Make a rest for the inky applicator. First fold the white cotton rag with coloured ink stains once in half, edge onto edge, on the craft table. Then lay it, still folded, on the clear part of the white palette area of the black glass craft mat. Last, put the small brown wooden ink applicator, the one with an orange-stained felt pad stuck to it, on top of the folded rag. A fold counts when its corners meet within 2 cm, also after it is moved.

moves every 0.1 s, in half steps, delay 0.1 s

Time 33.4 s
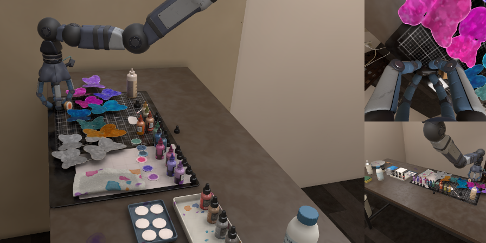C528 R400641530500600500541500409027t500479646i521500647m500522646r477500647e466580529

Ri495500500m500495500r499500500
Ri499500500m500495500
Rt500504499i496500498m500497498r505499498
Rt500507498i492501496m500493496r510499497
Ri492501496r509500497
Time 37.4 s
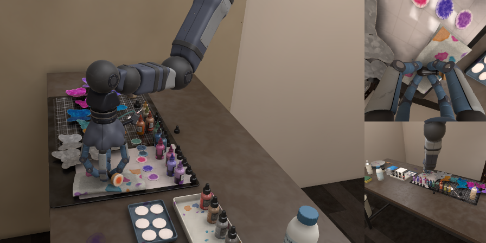C528 R458638434500600499507499400023t500480646i517500646m499519646r479501646e498590486

hold
Rt500501499i497501499m501498499r504498499
Rt500495500i506501500m501505500r497498500
Rt500487500i515501500m501514500r489499500
Rt500486500i517501500m501516501r486499500
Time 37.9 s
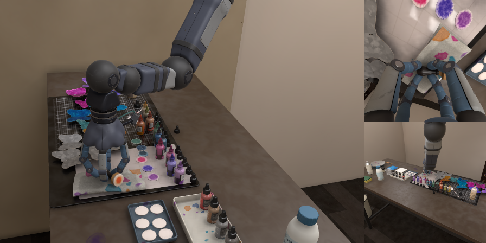C528 R458637434500600499507499400028t500477646i520499646m500521646r477501646e498590486

hold
hold
hold
hold
hold
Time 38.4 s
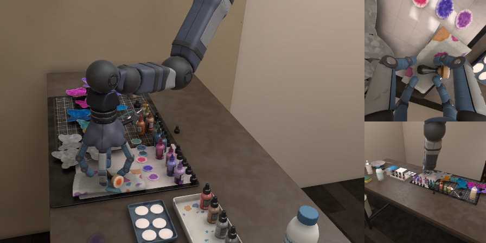C528 R458637434500600499507499400054t500465646i535500646m500535647r464500646e498590486

R500498500
R500490500499500502500
R500480500494500504500
R500468500488500509500
R498458499485500512500
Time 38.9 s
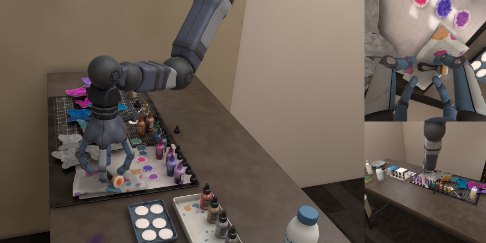C528 R458634434498600496507497400054t500465646i535500646m500535647r464500646e498590487

R493452491486500510500
R484454480492500506500
R475458468
R473466463505500498500
R473474463512500491500
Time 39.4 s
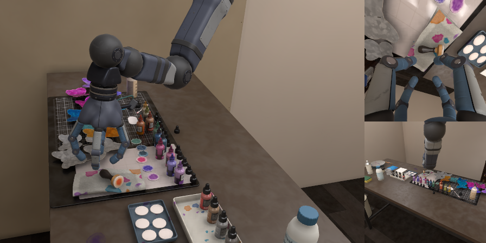C528 R454623429492599489507489401054t500465646i535500646m500535647r464500646e497589486

R472480465517500487500
R481488476515500486500
R491494488
R500500500503500499500
hold
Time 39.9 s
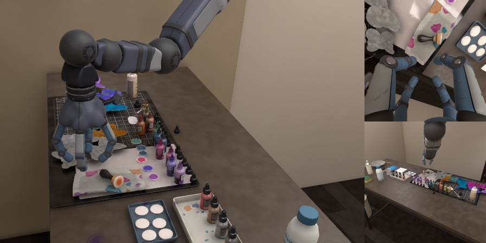C528 R450619423500600500507500400054t500465646i535500646m500535647r464500646e489574474

hold
hold
hold
hold
hold
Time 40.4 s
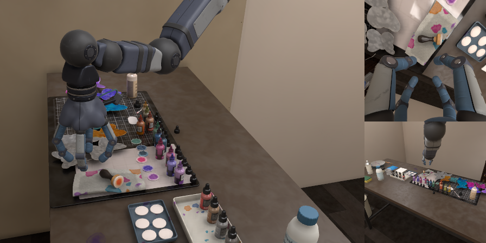C528 R450619423500600500507500400054t500465646i535500646m500535647r464500646e489574474

hold
hold
hold
hold
hold
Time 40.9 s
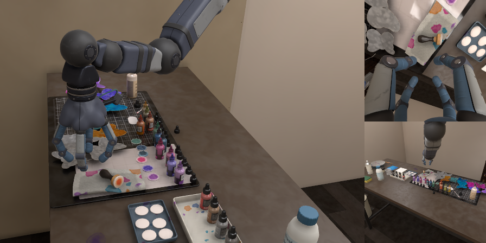C528 R450619423500600500507500400054t500465646i535500646m500535647r464500646e489575474

done
